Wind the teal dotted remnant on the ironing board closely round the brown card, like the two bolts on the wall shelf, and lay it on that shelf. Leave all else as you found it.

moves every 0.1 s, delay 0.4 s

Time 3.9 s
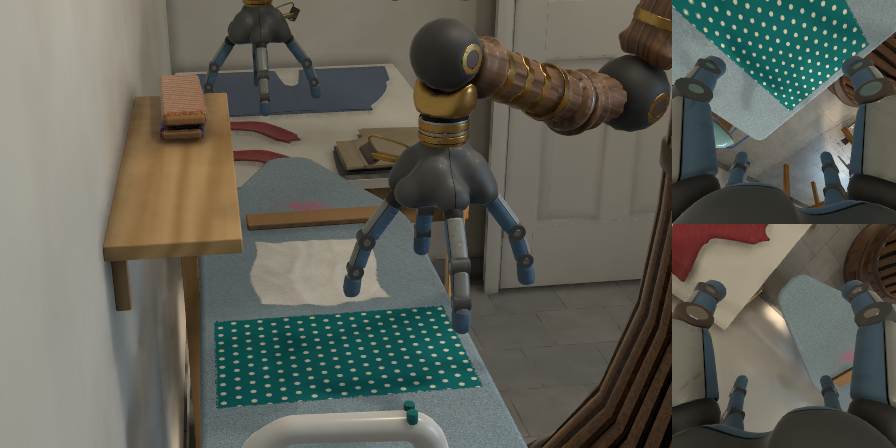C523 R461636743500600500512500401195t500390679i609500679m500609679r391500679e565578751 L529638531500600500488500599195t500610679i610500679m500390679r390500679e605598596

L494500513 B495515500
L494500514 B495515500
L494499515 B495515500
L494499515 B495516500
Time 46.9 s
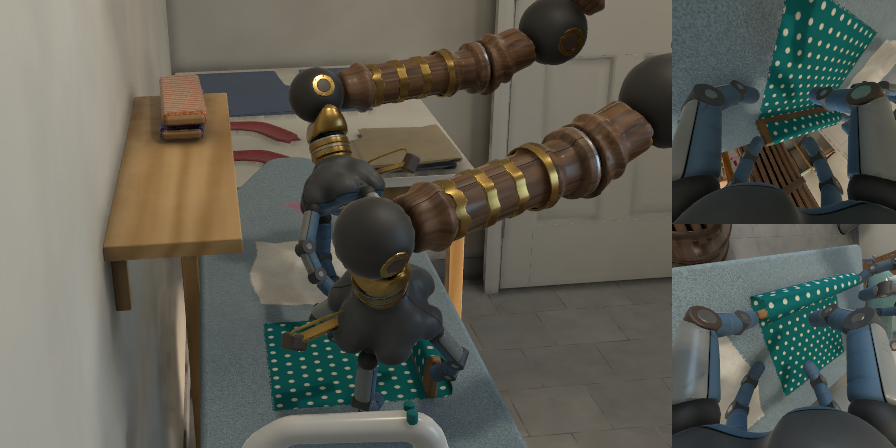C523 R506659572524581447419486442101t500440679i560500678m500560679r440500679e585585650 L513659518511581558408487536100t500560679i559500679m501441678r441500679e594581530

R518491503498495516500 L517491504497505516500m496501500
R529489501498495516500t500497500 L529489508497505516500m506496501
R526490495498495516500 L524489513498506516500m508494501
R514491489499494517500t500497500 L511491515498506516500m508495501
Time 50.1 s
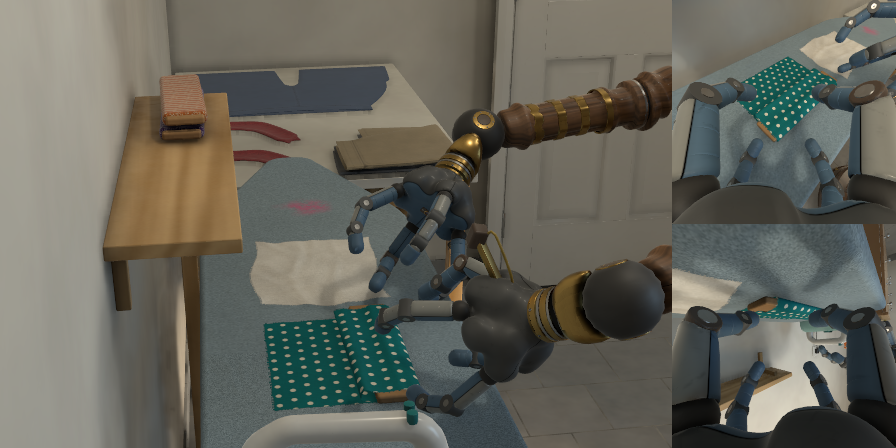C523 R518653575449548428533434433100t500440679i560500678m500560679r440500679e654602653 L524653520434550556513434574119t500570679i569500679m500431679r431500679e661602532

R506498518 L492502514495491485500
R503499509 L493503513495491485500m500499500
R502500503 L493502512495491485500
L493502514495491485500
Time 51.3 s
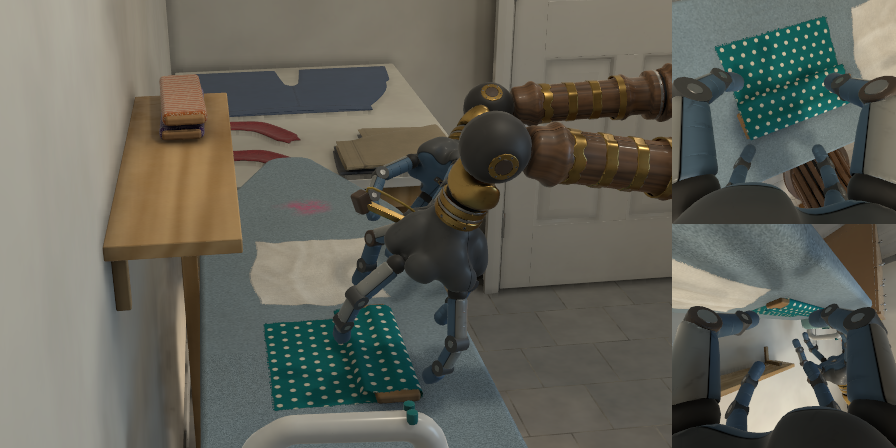C523 R524650592450548428533434433100t500440679i560500678m500560679r440500679e663601652 L515656536467593519446465577149t500584679i584500679m500416679r416500679e639601541

L492503513495492485500
L494505512496493487500
L495509509496493489500
L497515506497496493500
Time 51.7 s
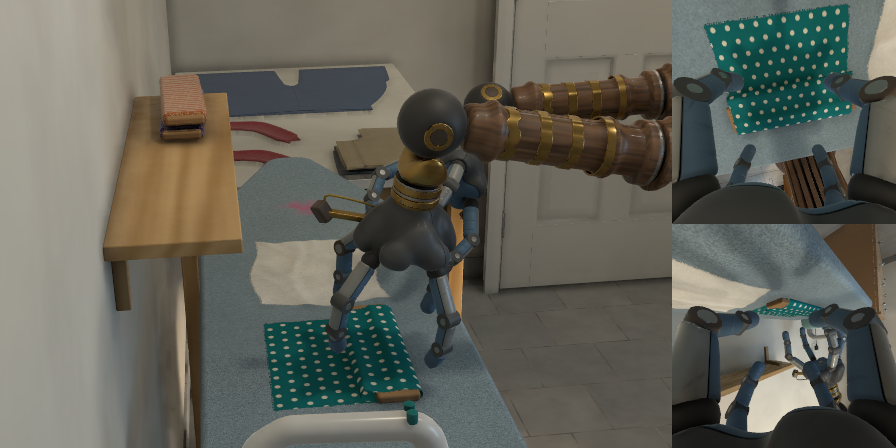C523 R524650592450548428533434433100t500440679i560500678m500560679r440500679e663601652 L512658541487599508430485570149t500584679i584500679m500415679r416500679e622596548

L500520503499499497500
L506516501
L510509500
L513503501
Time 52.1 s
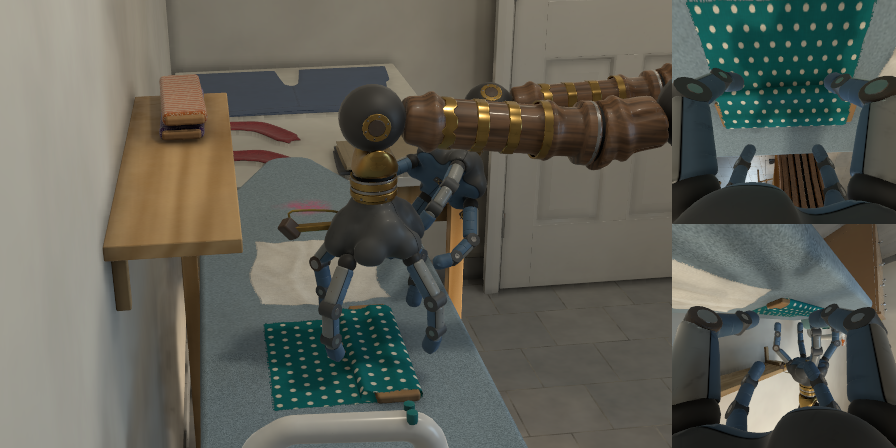C523 R524650592450548428533434433100t500440679i560500678m500560679r440500679e663601652 L510662545506600502421503562149t500584679i584500679m500415679r416500679e609590553

R501499500 L513500502
L514500502
L514500502
L514500501
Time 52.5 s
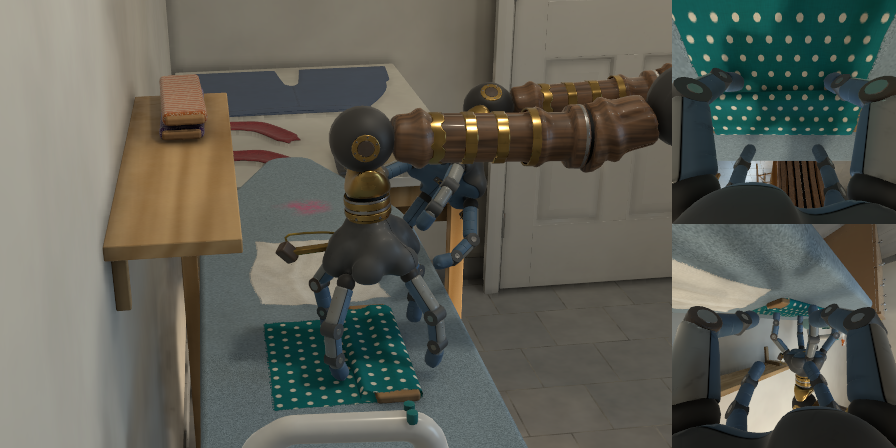C523 R524650592450548428533434433100t500440679i560500678m500560679r440500679e663601652 L512668546507600501421505562149t500584679i584500679m500415679r416500679e612591552

L513499501
L514499502
L514499502
L514499501
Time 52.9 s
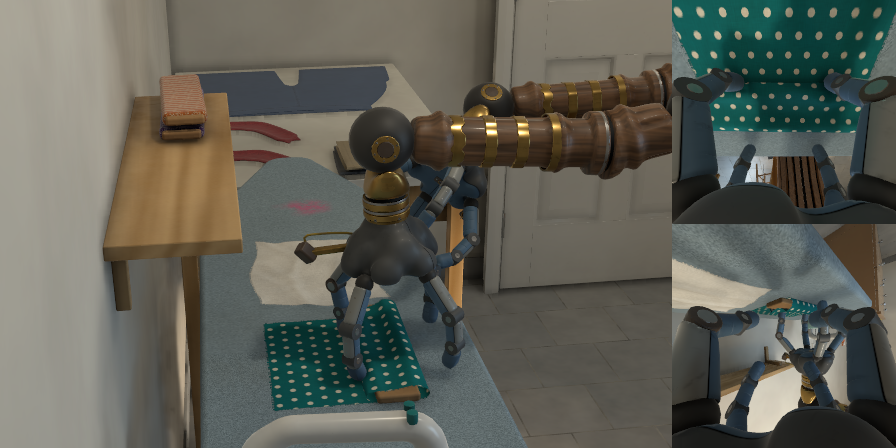C523 R524650592450548428533434433100t500440679i560500678m500560679r440500679e663601652 L518668547507600501421505562149t500584679i584500679m500415679r416500679e618594551

L512500502
L507500501
L503500500
L501499500
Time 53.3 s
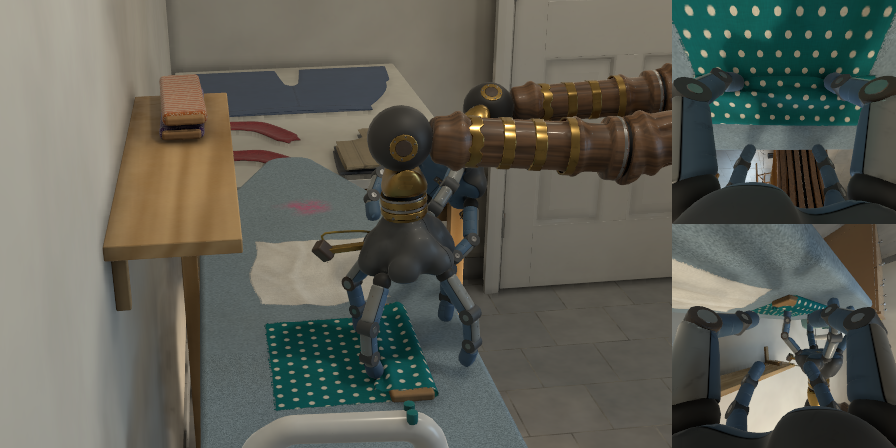C523 R524650592450548428533434433100t500440679i560500678m500560679r440500679e663601652 L524668547507600501421505562149t500584679i584500679m500415679r416500679e624596550

hold
hold
hold
L501499499
R502499499
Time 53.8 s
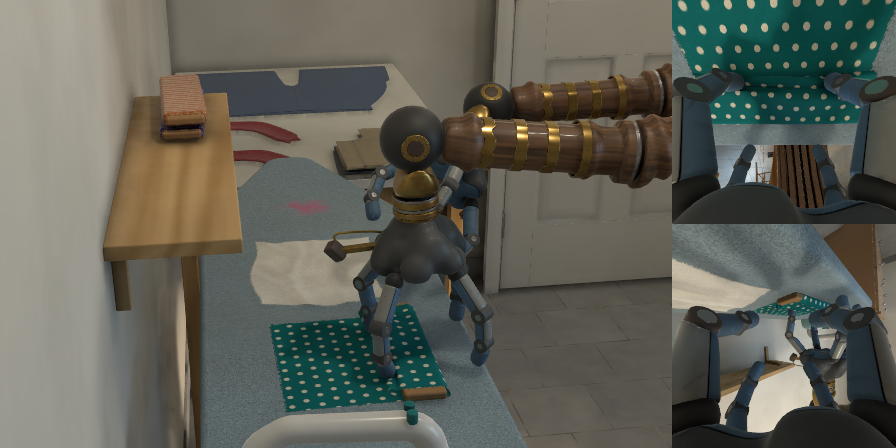C523 R524650592450548428533434433100t500440679i560500678m500560679r440500679e663601652 L526668548507600501422505562149t500584679i584500679m500415679r416500679e626597550

hold
hold
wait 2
L502492500
L502483499
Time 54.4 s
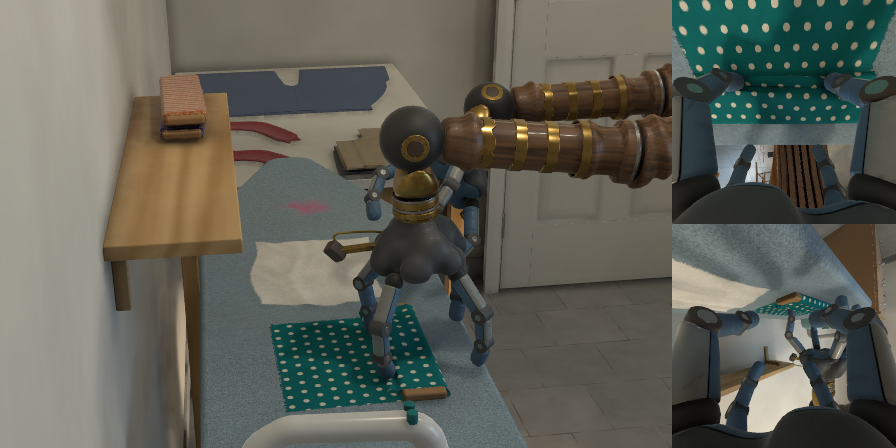C523 R525649592450548428533434433100t500440679i560500678m500560679r440500679e663601652 L526668547507600501421505562149t500584679i584500679m500415679r416500679e626597550

L502478498500501502500
L502479497501502504500t500497500i497500500m500502500r503500500
L504486494503504507500t500491500i491500500m500508500r508500500
L505493490504506511500t500488500i488500500m500511500r512500500
L506496488504508513500i488500500m500512500r512500500
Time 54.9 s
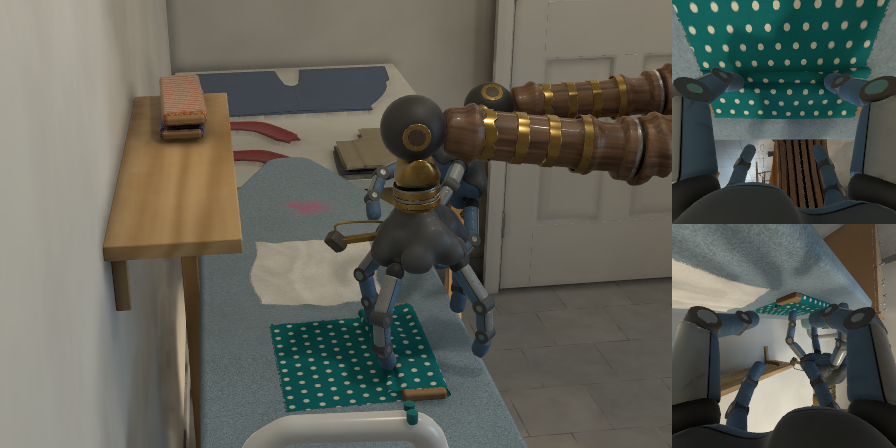C523 R525649592450548428533434433100t500440679i560500678m500560679r440500679e663601652 L526662547506600501422504562149t500584679i584500679m500415679r416500679e627597549

L506496487505509514500t500494500i488500500m500512500r512500500
L506496487505509515500t500497500i488500500m500512500r512500500
L505496488505508515500t500495500i489500500m500512500r511500500
L505496488505508514500t500491500i495500500m500505500r505500500
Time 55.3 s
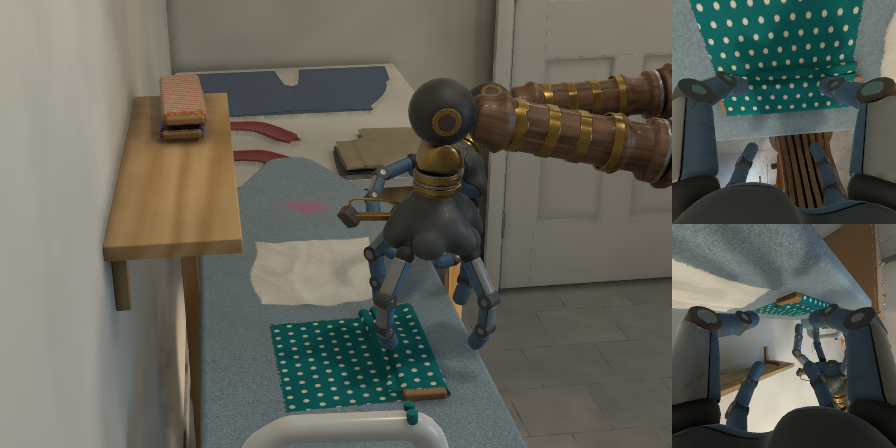C523 R525649592450548428533434433100t500440679i560500678m500560679r440500679e663601652 L527658544491599506428489569129t500573679i573500679m500425679r426500679e637600544

L505497488505508514500t500494500i499500500m500501500r501500500
L506497488506509515500t500496500i493500499m500507499r507500499
L506496487506509515500t500498500i498500500m500502500r502500500
L506496487505508514500t500497500i497500500m500503500r503500500
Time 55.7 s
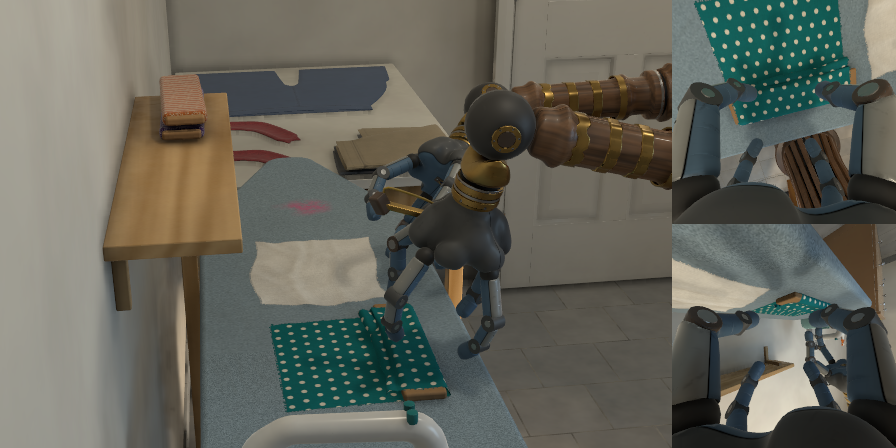C523 R525649591450548428533434433100t500440679i560500678m500560679r440500679e663601652 L529656538471594516443470576110t500567679i561500679m500438679r438500679e652602537

L505497488505508515500t500490498i490500498m500510498r510500498
L505497488505509515500t500499500i500500501m500501500r501500500
R500500500 L505497488505508515500t500499500i503500500m500498500r497500500
R501500494 L505497488505508514500t500503501i507500501m500494501
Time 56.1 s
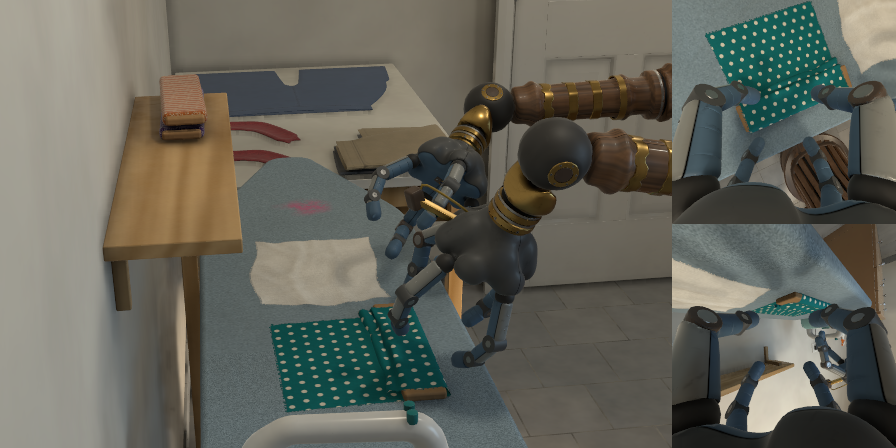C523 R525649591450548428533434433100t500440679i560500678m500560679r440500679e663601652 L530654533455585528461453579102t500563679i558500679m500441679r441500679e664602531

R502500486 L505497488505509514500e509498493
R503500477500500499500 L505497487505509515500
R503502470500499499500 L505498488505508515500
R503507472 L505503490505507513500
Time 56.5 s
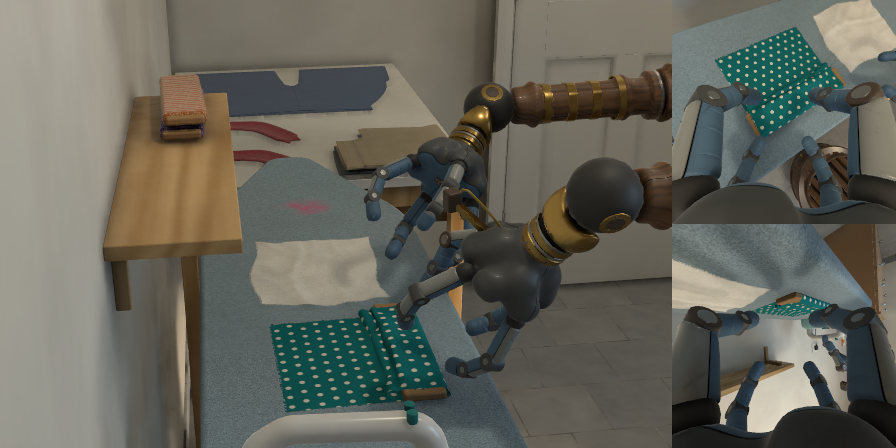C523 R525650590450548428533434433100t500440679i560500678m500560679r440500679e662601652 L531652528442571541484441579098t500560679i558500679m500442679r442500678e672601528

R503512479 L504508493504507512500
R504514488500500501500 L503512497502504508500
R503513497 L502514501
R503507501 L501508503500500501500
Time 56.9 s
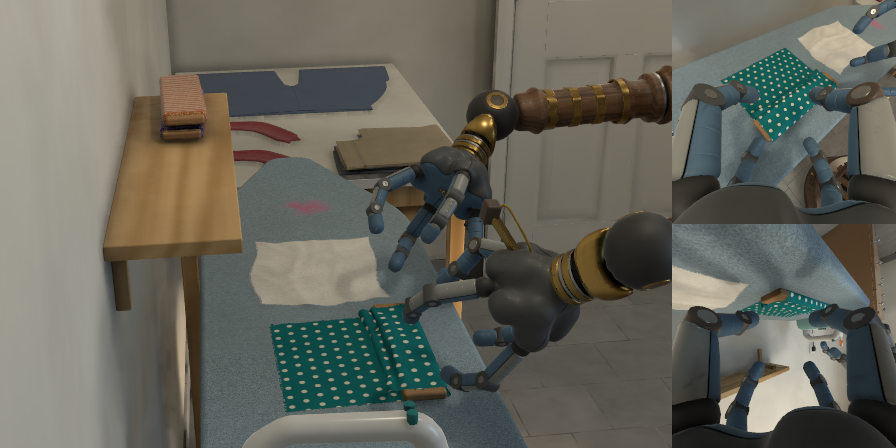C523 R525651579451549428533433433100t500440679i560500678m500560679r440500679e660601653 L533652523435554553507434575100t500560679i560500679m500441679r441500678e674601527

hold
R501499501
L501500501
L501500501
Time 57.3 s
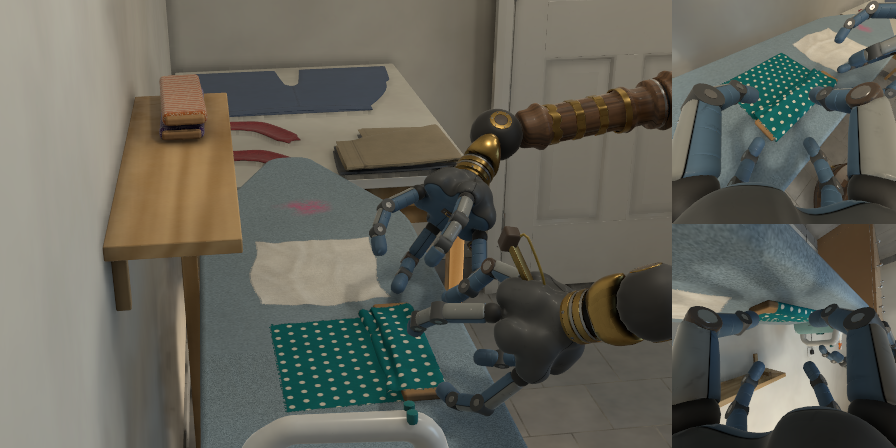C523 R526657575451548428533434433100t500440679i560500678m500560679r440500679e660601653 L533657522433547557515433573100t500560679i560500679m500441679r441500678e672601527

hold
hold
R500499502 L501499502
hold
hold
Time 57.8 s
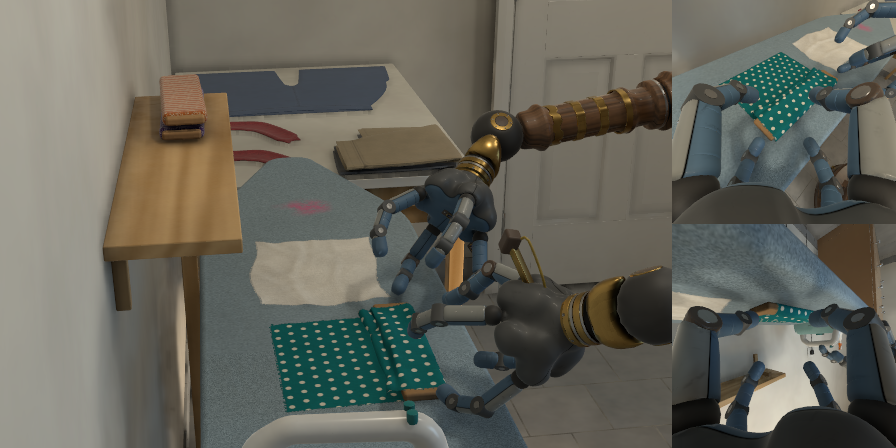C523 R526657575451548428533434433100t500440679i560500678m500560679r440500679e660601653 L533657522433548557514433573100t500560679i560500679m500441679r441500678e672601527

hold
R501504500499501501500 L498503501499501500500
R500508499 L496507501
R501509498500501500500 L497508503500501500500
R501507497 L500506504
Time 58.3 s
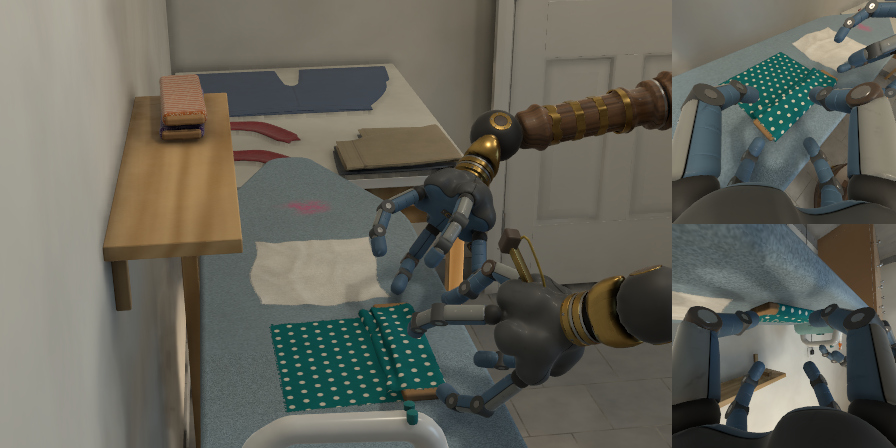C523 R526657576451548428533434433100t500440679i560500678m500560679r440500679e659601653 L533657523433548557514433573100t500560679i560500679m500441679r441500678e672601527

R502504496 L501503505
R502501496 L501502506
R502500495 L501501507
R502500495499500500500 L500500507501500500500m498499500
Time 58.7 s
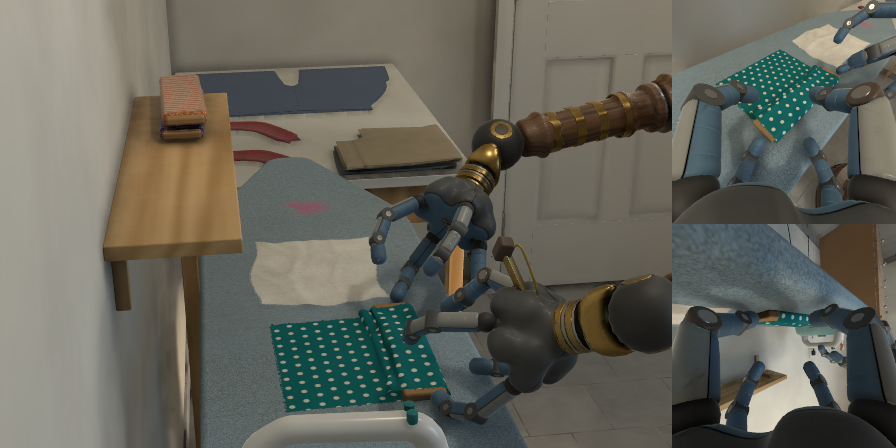C523 R526660575449548428533434433100t500440679i560500678m500560679r440500679e659601653 L532660523434548558516433573100t500560679i560500679m500441679r441500678e669602528

R501499499493500499500 L500499502507500501500
R501498503487499498500 L501498498514500502500m497500500
R500496506483499498500 L501496496517501502500m495501500
R499493506483500496500 L500494496517501501500
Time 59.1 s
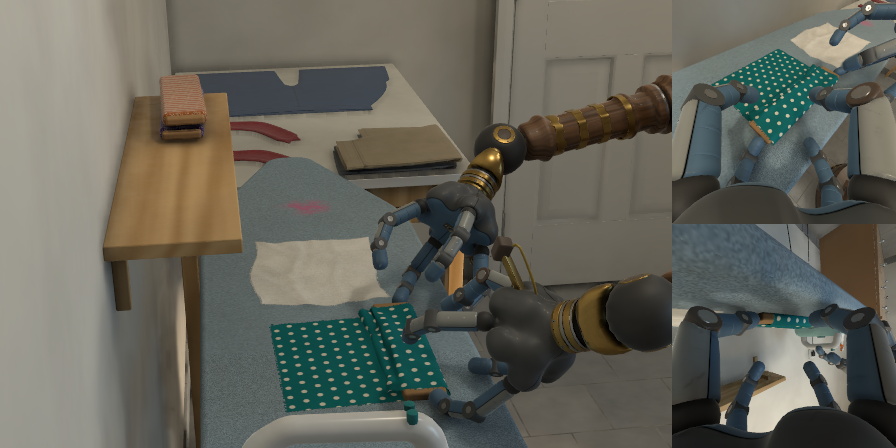C523 R526661572449547428533434433100t500440679i560500678m500560679r440500679e659602653 L532660525433548557515434573101t500560679i560500679m502440679r441500678e670601528

R495491504489500491500 L495492498514500494500m493500500
R491489501494500485500 L491491500511500486500m492500500
R489488500497500482500t500502500 L489490500509500483500m492501500
R489489499498500481500t500503500 L489490500508500482500m492503500
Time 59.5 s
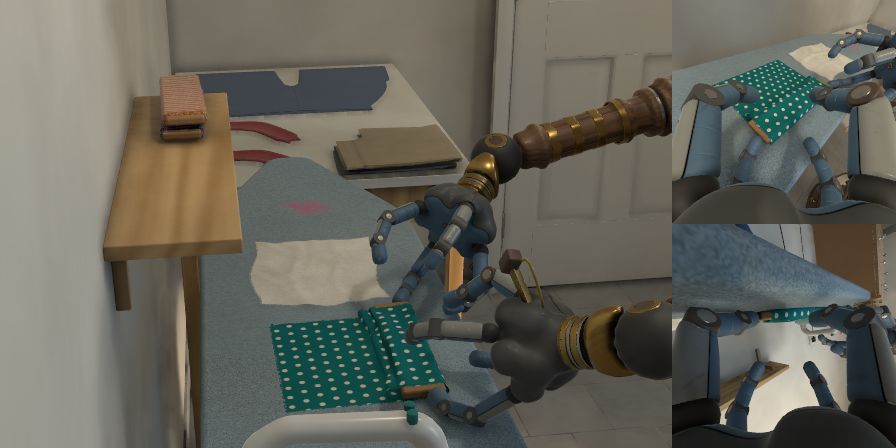C523 R526658574450534420530420448101t500439679i560500678m500560679r440500679e657602653 L532658523432535565516421559100t500560679i560500679m504440679r441500678e664602530

R489490498498502481500t500504500 L488490500507498482500m494505500
R488491497498504481500t500505500 L487490501506496482500m495506500
R488492497499505482500 L487492501505495482500m496507500
R488493497500505482500 L486493501504495483500m497509500
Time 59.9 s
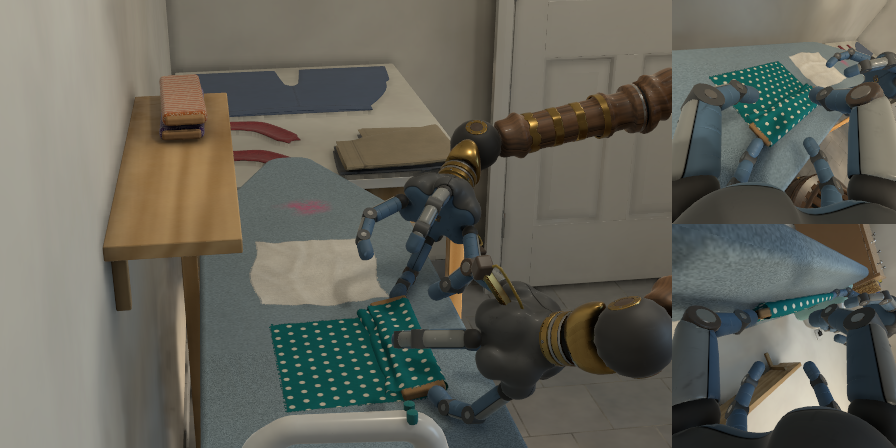C523 R521655575458541419508413451103t500438679i560500678m500560679r440500679e650602654 L528655521440541569496413549105t500560679i560500679m499436679r440500678e653602532

R488495497500505482500t500505499 L485494501504494483500m497510500
R489496496501505481500 L486495502504494482500m497510499
R491497495502504481500t500505499 L488496503503495482500m497510499
R492497495503504482500 L490497503501496482500
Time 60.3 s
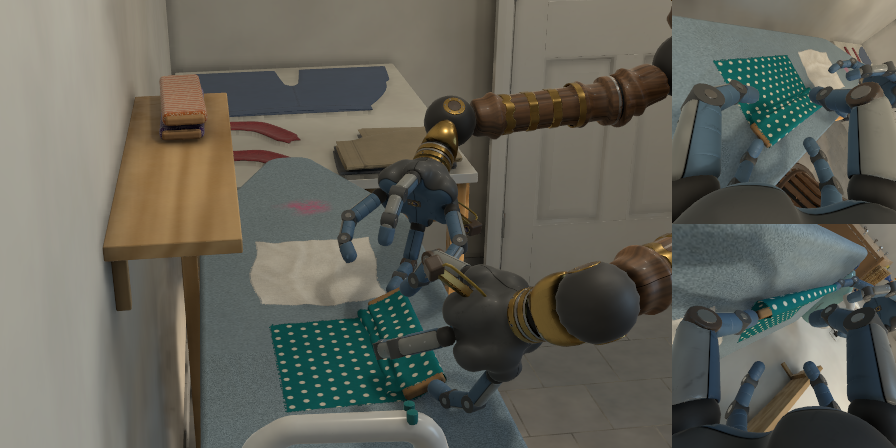C523 R515652575465552422480415452101t500439679i560500678m500560679r440500679e641602655 L523652520448553567469415543105t500560679i560500679m499436679r440500678e643601534

R494498495504503482500 L492498503500497481500m495510499e464490506
R495499495505503482500t500504500 L493499503500497481500m494509499
R496501495505503482500 L493500504500497481500
R496502494505503482500 L493502503500497481500m493508498
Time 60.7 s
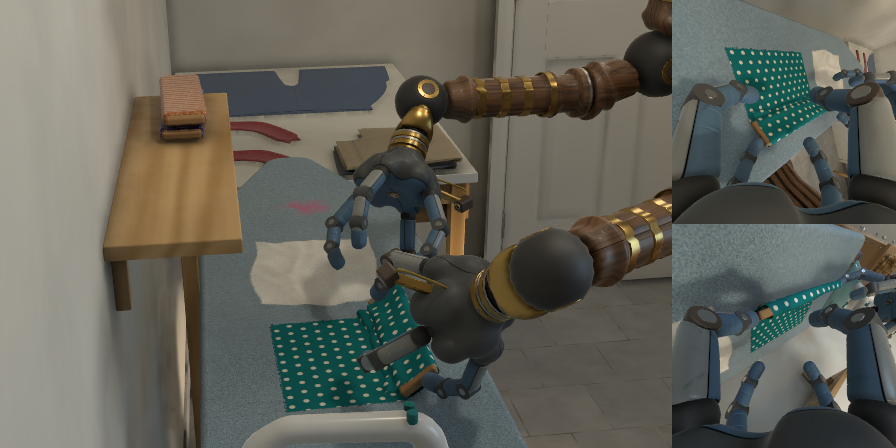C523 R511652575474563426458424451100t500440679i560500678m500560679r440500679e631602656 L518652519457563565447424538102t500560679i560500679m502438679r440500678e634599536

R496503494505502482500t500503500e458487500 L493502503499498481500
R496503494505502482500 L494503503499498481500m492508498
R496504495506502482500 L494504504499498482500m491508499
R496505495506502482500 L493506503499498482500m491507499
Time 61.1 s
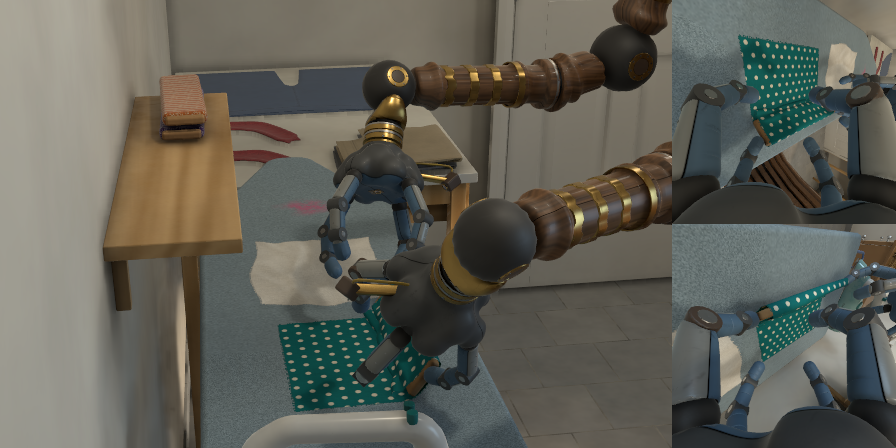C523 R509653574491575434435446447100t500441679i560500678m500560679r440500679e613598656 L515653519476575562424446536100t500560679i560500679m502440679r440500678e616594538

R494507495505502482500 L492506503498498481500
R493507495505502484500 L491506503498498482500m490507499
R495507496503501490500 L493507503499498489500
R497507497 L496507502m490507499
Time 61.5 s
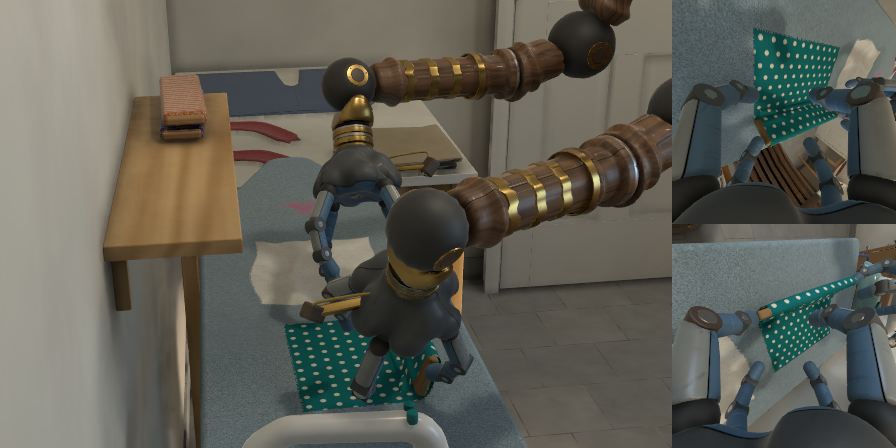C523 R507655573509580441424467444100t500440679i560500678m500560679r440500679e600593655 L514655519495580560413467537100t500560679i560500679m502441678r440500678e605588536

R497503500 L497503500m490507499
R497499502499501502500t500504500 L497499498500499502500
R498496503499499508500t500503500 L498496498499501508500
R503493504499496514500t500502500 L502493499498504514500m496504500
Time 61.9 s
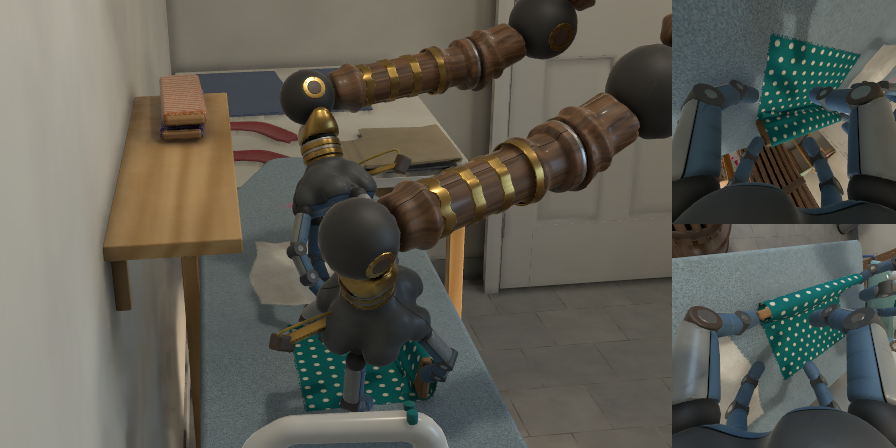C523 R504660572525581446419487442100t500440679i560500678m500560679r440500679e582583650 L510659518511581558408487536100t500560679i560500679m500441678r440500678e591578530

R516491503498495516500 L516491503498505516500m497501500
R528489501498495515500t500498500 L528489507498505515500m505496501
R526489496498495516500t500497500 L525490512498505516500m508494501
R516491489498494517500t500497500 L513491515498506517500
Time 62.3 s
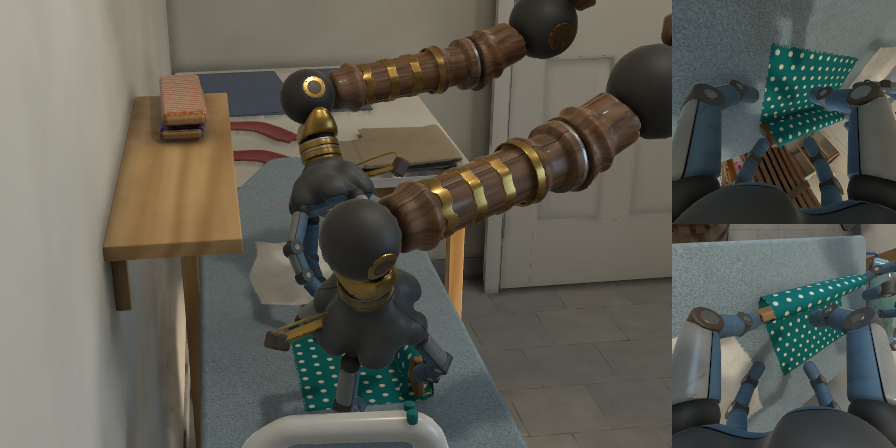C523 R502658574517583447423477440097t500444679i560500678m500560679r440500679e586586652 L509658517504583556411478540094t500560679i560500679m492446678r440500678e594581532

R502494489499494517500 L499493511498506516500
R491496493499494516500 L489495505498506516500
R487497496498494516500 L486497501498506517500
R488497498498494517500 L488498500498507517500
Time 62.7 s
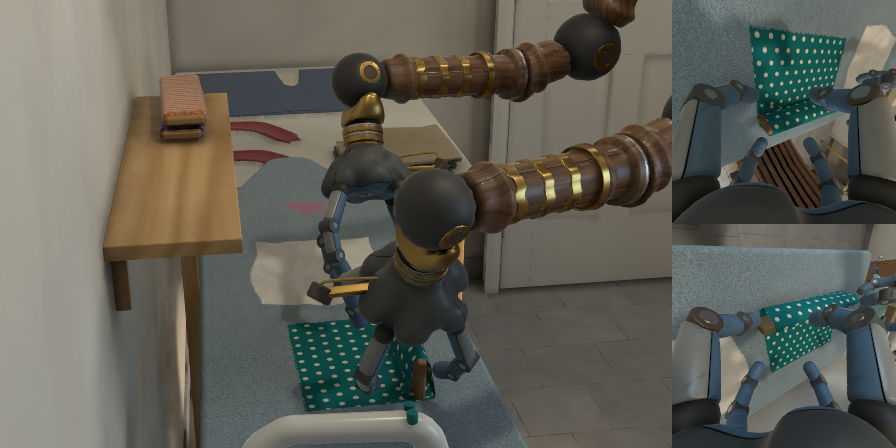C523 R511654571501584445437458435099t500441679i560500678m500560679r440500679e605595655 L518654521488584552423459549099t500560679i560500679m499442679r440500678e615593539

R495498504498494518500 L496497496497506517500
R502498512498494518500 L505499490497506517500
R508500512499495517500 L510500492498506518500
R510502506499495517500 L511502498498506518500
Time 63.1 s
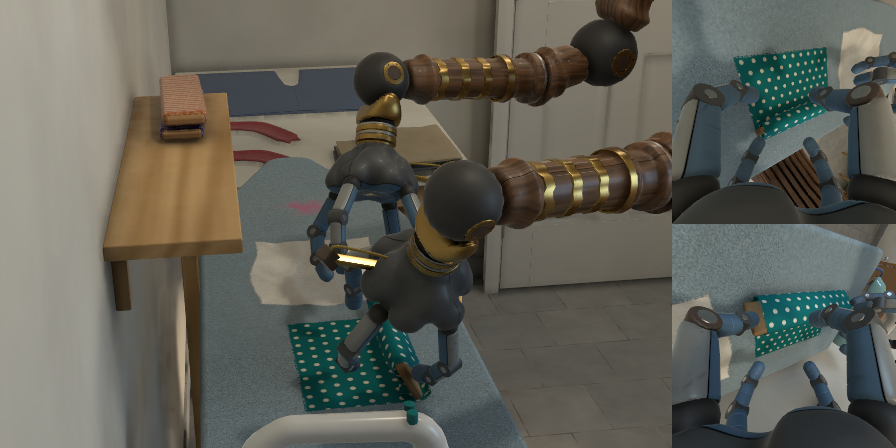C523 R506653569486581443456443430100t500441679i560500678m500560679r440500679e610597655 L511653522473581552441444557100t500560679i560500679m500441679r440500678e621596539

R510503501498494517500 L511503501497506517500
R510503501498494517500 L510503502497506517500
R510504502498494517500 L510503502498506517500
R511504502498494517500 L510504502498506517500
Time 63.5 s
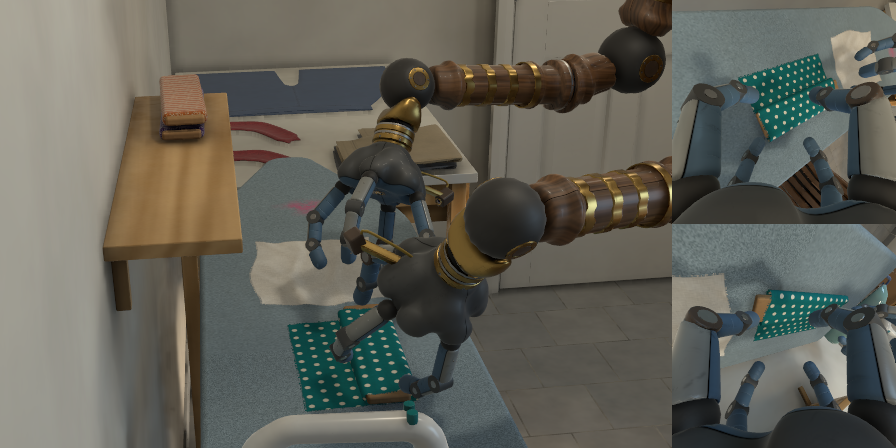C523 R507653572470574440479433428100t500441679i560500678m500560679r440500679e624601655 L513653519457574552463433565100t500560679i560500679m500441679r440500678e633599537

R511505502498494517500 L511504502498506517500
R510505502498494517500 L511505502498506517500
R510506503499494517500 L511506501497506517500
R510507503499494517500 L510507500497506517500
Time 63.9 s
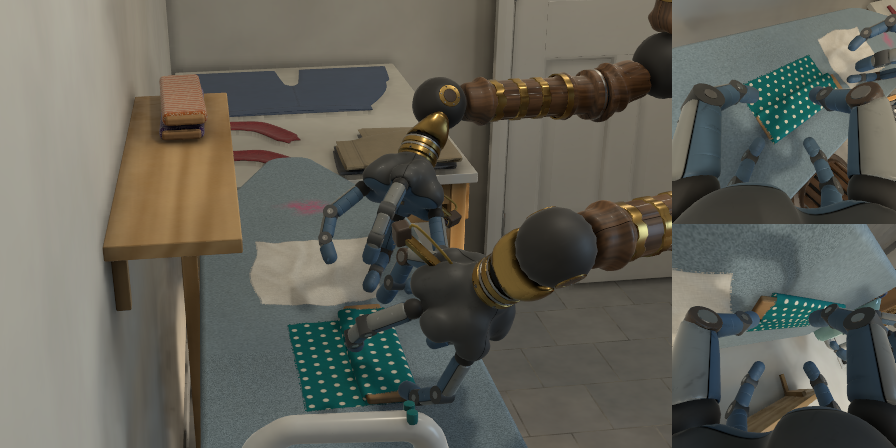C523 R510654572460565435501430429100t500441679i560500678m500560679r440500679e635602655 L517654520446565553484430570100t500560679i560500679m500441679r440500678e643601535

R506505503499496512500 L507504500498504512500
R503501502499499505500
hold
hold
